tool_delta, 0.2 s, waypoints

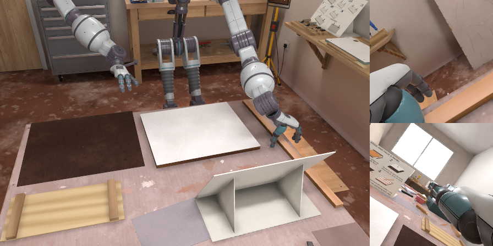R -266 762 1288, 11 82 -56, 20 -57 -80, 35, tips 72 128 92, 37 177 119, 6 189 125. L 475 893 1138, 5 100 3, -95 5 -30, 99, tips 21 2 153, 30 -118 155, 6 -117 155. Base. Camera 1678, 1 57 82, 100 -2 0

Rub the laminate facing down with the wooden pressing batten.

R500500500500499501499t500500500i500500500m500499501 L500499485500500500499t500500500i500500500m500500500 B500500500
